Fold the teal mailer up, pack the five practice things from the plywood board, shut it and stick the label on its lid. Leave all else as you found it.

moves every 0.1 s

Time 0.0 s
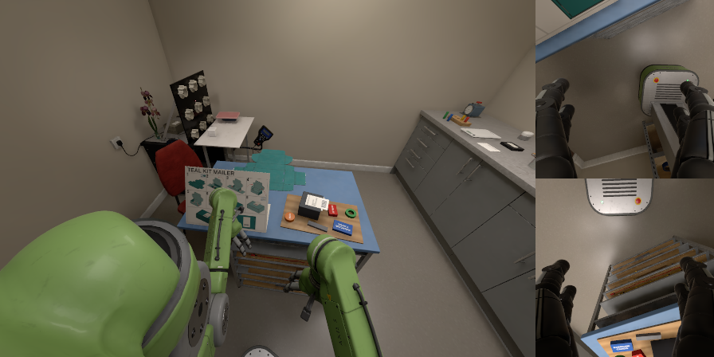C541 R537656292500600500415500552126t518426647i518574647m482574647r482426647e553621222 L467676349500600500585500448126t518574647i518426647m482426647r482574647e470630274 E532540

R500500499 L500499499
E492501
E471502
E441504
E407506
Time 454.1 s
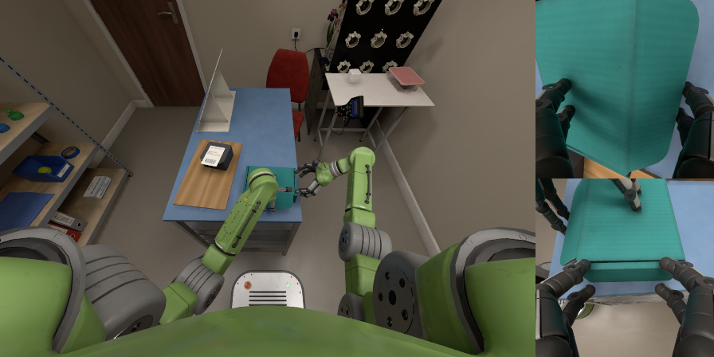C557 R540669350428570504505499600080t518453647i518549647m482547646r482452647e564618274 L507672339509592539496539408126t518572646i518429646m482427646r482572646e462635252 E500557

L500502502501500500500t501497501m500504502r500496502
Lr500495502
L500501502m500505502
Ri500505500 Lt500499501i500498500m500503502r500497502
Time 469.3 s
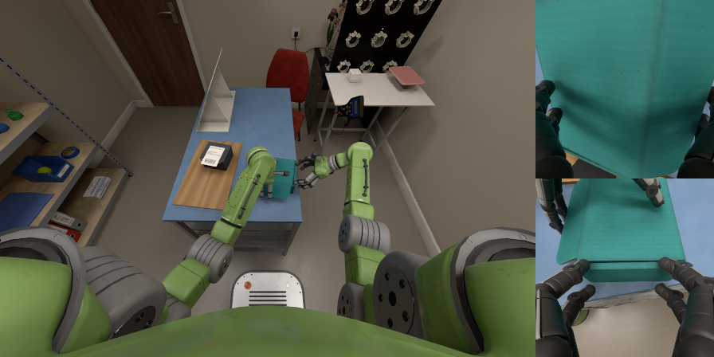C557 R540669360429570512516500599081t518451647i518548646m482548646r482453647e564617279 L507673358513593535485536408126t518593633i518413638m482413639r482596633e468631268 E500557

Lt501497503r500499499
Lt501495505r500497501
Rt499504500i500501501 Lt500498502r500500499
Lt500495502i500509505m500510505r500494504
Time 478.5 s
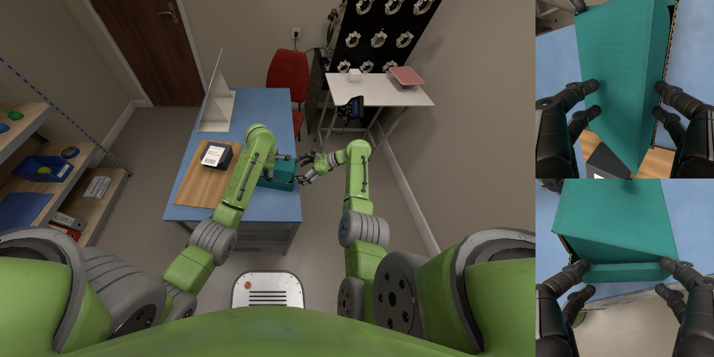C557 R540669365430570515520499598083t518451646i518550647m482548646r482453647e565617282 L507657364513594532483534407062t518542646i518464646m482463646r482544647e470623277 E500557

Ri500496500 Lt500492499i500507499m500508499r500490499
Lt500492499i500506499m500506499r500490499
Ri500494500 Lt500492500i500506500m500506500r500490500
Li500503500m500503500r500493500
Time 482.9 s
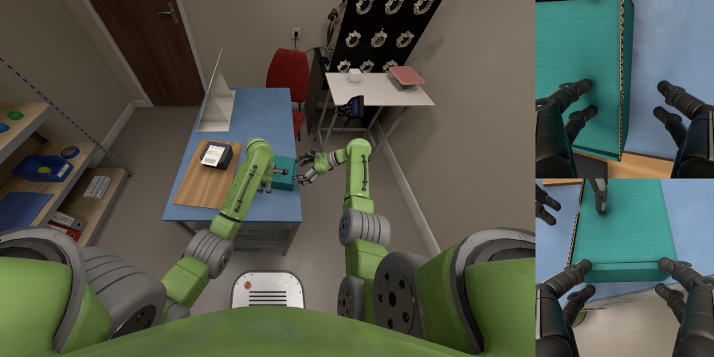C557 R540668365430570514519499598077t518454647i518547647m482548646r482453647e565616283 L504668352511597522482523404076t518546647i518454647m482457646r482546646e468626270 E500557

R498506498i500496500 L499498500
R499493498 L499495501m500501501
R499478498499500497500t500504500i500495500m500497500r500502500 L499489501t500497500i500502500m500504500r500497501
R499464501499500492500t501508500i500492500m500491500r500508500 L496473501t500492500i500508500m500508499r500491500
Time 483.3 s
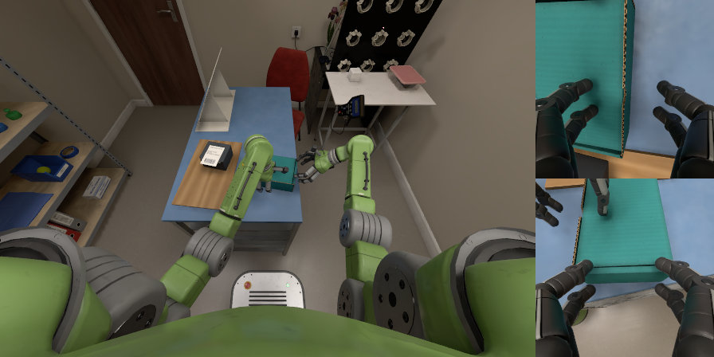C558 R540663364432572513519500598071t518456647i518543647m482546646r482453647e564614280 L504665350511598519482521404074t518545647i518455647m482459647r482545647e468624269 E500557

R499460503498500486500t501512500i500489500m500488500r500512500 L492460501501501499500t500488500i500512500m500511499r500488500
R499468507496500483500t500512500i500488500m500488500r500512500 L481460506502502499500t500488500i500512500m500512500r500488500
R500478512496500482500t500512500i500488500m500488500r500512500 L470471511503503498500t500488500i500512500m500512500r500488500
R500485517496499482500t500512500i500488500m500488500r500512500 L459481518504503497500t500488500i500512500m500512500r500488500
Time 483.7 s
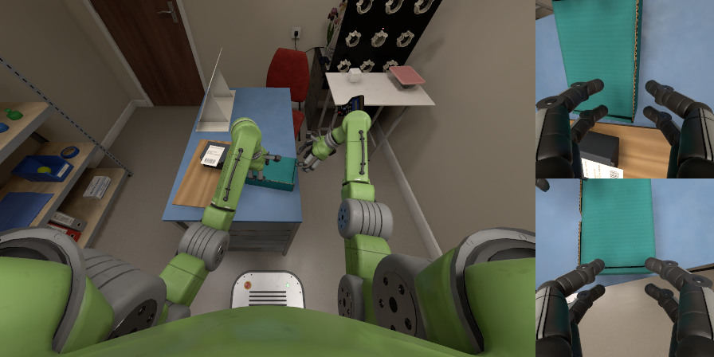C557 R541652368450586510519500598043t518471647i518530647m482532647r482467647e561606285 L495650355514596523480525405045t518530647i518469647m482472647r482531647e466619273 E500557

R500488519496499481500t500512500i500488500m500488500r500512500 L452488521504504497500t500488500i500512500m500505500r500488500
R501489518496500481500t500512500i500488500m500488500r500513500 L450491520506505497500t500494500i500506500m500505500r500495500
R501490515497500482500t500505500i500489500m500488500r500513500 L449492516507506497500t500496500i500506500m500503500r500495500
R500492508499500489500t500505500i500495500m500495500r500506500 L449495509509507496500t500497499i500505499m500506499r500496499
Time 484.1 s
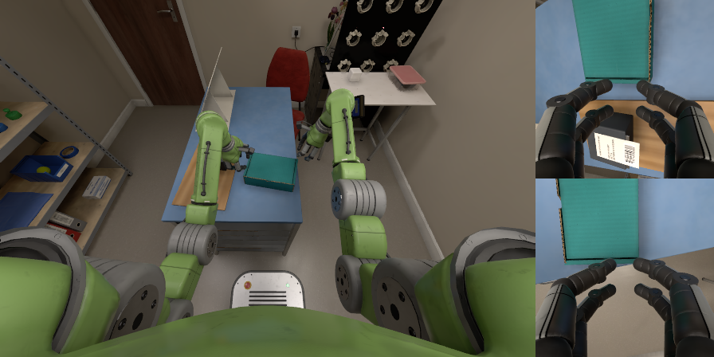C558 R542648375473596504518500598018t518483647i518517647m482518647r482482647e557599294 L475647362520593529474534410026t518521647i518478647m482479647r482522647e459620273 E500557

R500496502500500495500t500503500i500496500m500495500r500506500 L450497502511509495500t500491497i500512496m500512496r500488496
Rt500507498i500491497m500491497r500510497 L450500496512510494500t500498499i500503499m500502499r500498499
Rt500518492i500474488m500475489r500526488 L450501493513511493500t500502501i500498501m500497501r500501501
Rt500503499i500496499m500496499r500504498 L450503492514511492500
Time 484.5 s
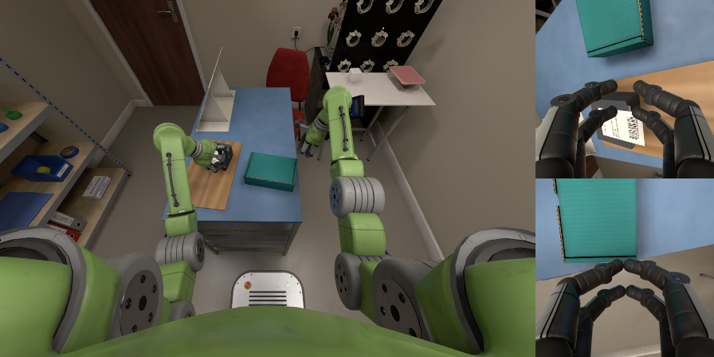C557 R542648375475597505518500598000t518493644i518504643m482506643r482495643e556598296 L455646361534585541466552422020t518518646i518482646m482482646r482518646e451624268 E500557

Rt500494502i500507503m500506503r500493503 L451504493514512493500t500503501
L451504493514512493500
L450504492513512493500
Rt500499501i500503501 L450503492513511493500
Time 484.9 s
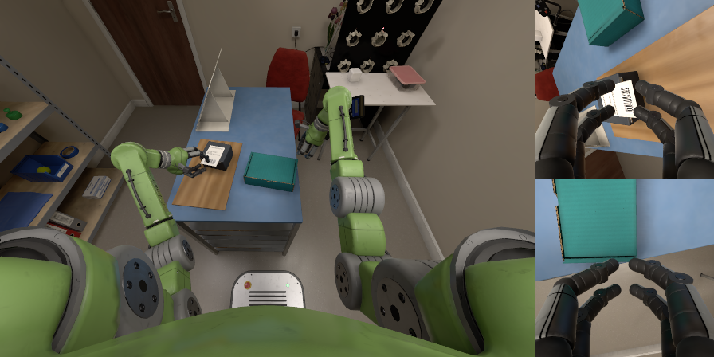C557 R542648375475597505518500598011t518486646i518513646m482513646r482487647e556598296 L435648358550571549460569440023t518520647i518480647m482480647r482519646e444627265 E500557

L453503493514511493500
Rr500499500 L464507497514511493500
L477512502513512493500
L498518510513512493500
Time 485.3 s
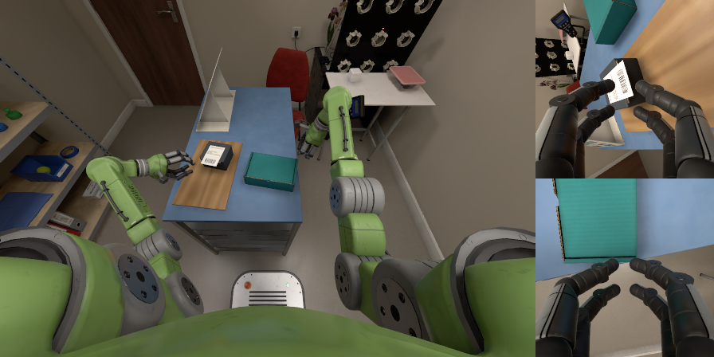C557 R542648375475597505518500598012t518486647i518514647m482514646r482486647e557598296 L423651358565555551460583461024t518520647i518480647m482480647r482519646e434627268 E500557

L513521514513510493500
L515516510508506495500
hold
L503499500501500501500
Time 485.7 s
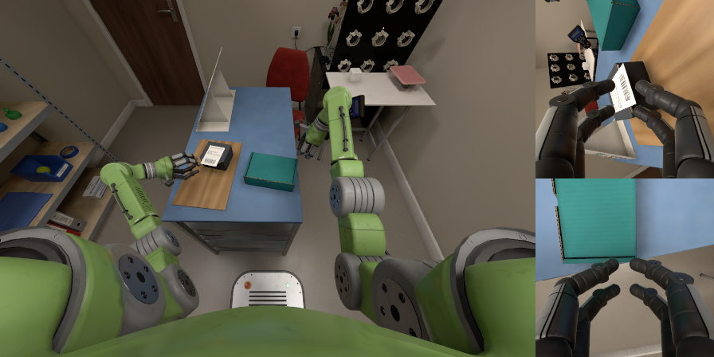C558 R542648375475597505518500598012t518486647i518514647m482514646r482486647e557598295 L427656362572546551463589473024t518520647i518480647m482480647r482519646e431628271 E500557

hold
hold
L501500499
hold
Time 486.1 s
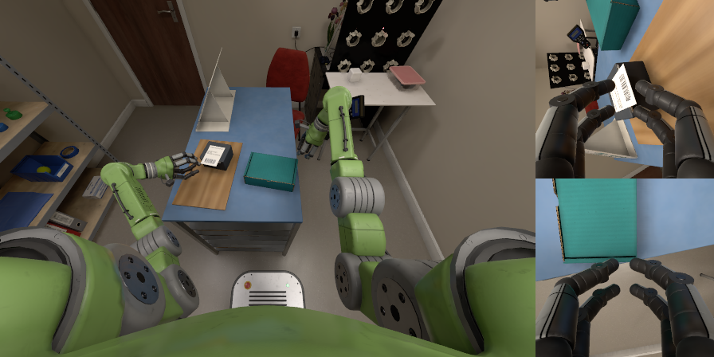C557 R542648375475597505518500598012t518486647i518514647m482514646r482486647e557598296 L427656362572547551462588473024t518520647i518480647m482480647r482519646e432629271 E500557

R501500499
R502500499 L502499498
hold
hold
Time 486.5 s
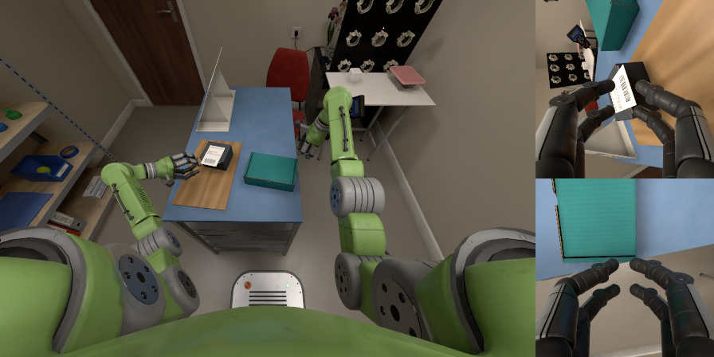C557 R542648375475597505518500598012t518486647i518514647m482514646r482486647e557598296 L427656362572547551462588473024t518520647i518480647m482480647r482519646e432629271 E500557

hold
L506506503i500501500
L512513507t500496499i500506499m500506499r500495499
L515515510t500499500i500501500m500501500r500499500
L515513510i500499500
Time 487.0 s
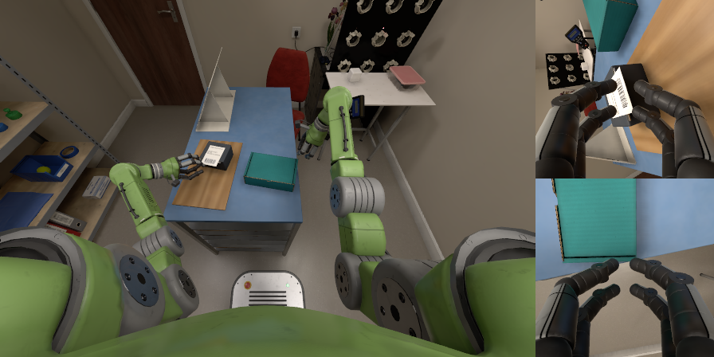C557 R542648375475597505518500598012t518486647i518514647m482514646r482486647e557598296 L431660365572547551462588473018t518518646i518484646m482483646r482517646e433630272 E500557

L516512509
L515510508
L510506505
Lr500501500
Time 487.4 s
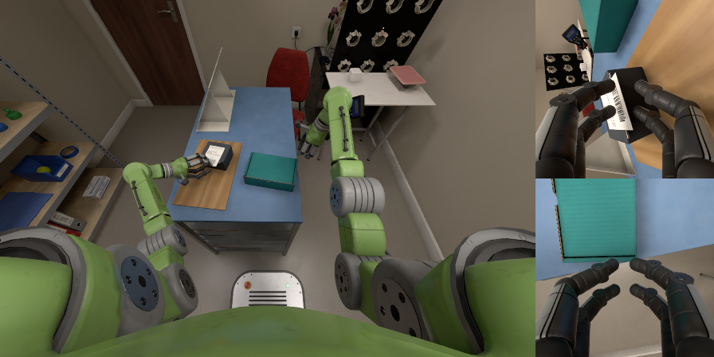C558 R542648375475597505518500598012t518486647i518514647m482514646r482486647e557598296 L436665368572547551462588473022t518519646i518481647m482481646r482518646e435631273 E500557

hold
Lt500497500i500503500m500502500r500498500
Lt500495500i500505500m500505500r500496500
hold
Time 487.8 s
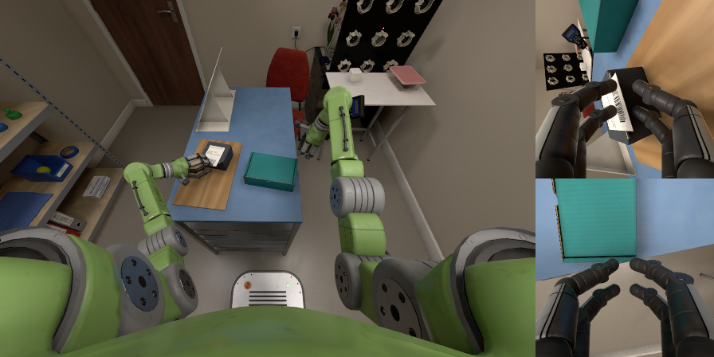C557 R542648375475597505518500598012t518486647i518514647m482514646r482486647e557598296 L436665368572547551462588473015t518515647i518484647m482484647r482516646e435631273 E500557

Lt500495500i500505500m500505500r500496500
Lt500495500i500505500m500505500r500496500
Lt500495500i500505500m500505500r500496500
Lt500495500i500505500m500505500r500496500
